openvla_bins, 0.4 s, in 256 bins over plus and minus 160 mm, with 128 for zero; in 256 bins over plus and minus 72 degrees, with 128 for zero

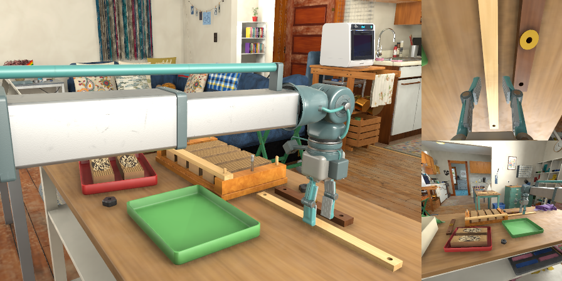R 220 149 755, 0 96 27, 83 -15 53, 41. Camera 1179, 0 -96 -27

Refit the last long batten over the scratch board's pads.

128 134 131 128 128 128 110
